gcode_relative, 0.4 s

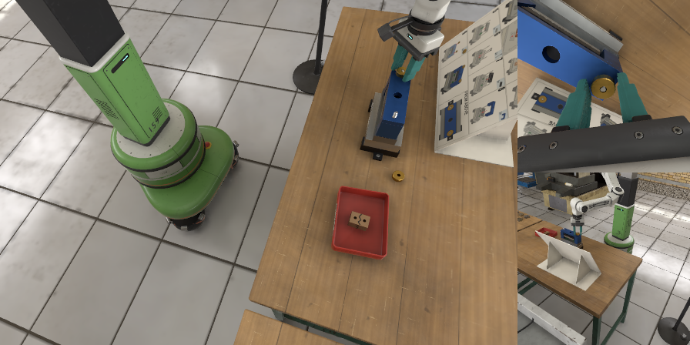R 837 179 980, 0 0 -100, -77 64 0, 36. Base. Camera 811 -501 1561, -28 40 -87, 90 43 -8

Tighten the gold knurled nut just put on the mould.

G91 G1 X-0.2 Y-0.3 Z-0.2 A-0.1 B-0.1 C51.1 S36.0
